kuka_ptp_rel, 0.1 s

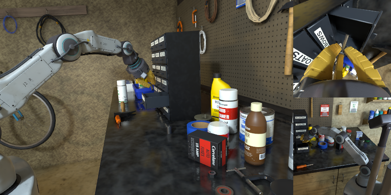R joints -6 48 51 37 -68, 763 79 197, 69 8 -72, -71 30 -64, 11. Torso joints 541. Camera 86 -630 324, 66 73 -20, 73 -68 -8

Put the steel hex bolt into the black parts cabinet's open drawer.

PTP_REL {A1 0.24, A2 1.86, A3 -3.11, A4 2.49, A5 1.35}
GRIP(8.7)
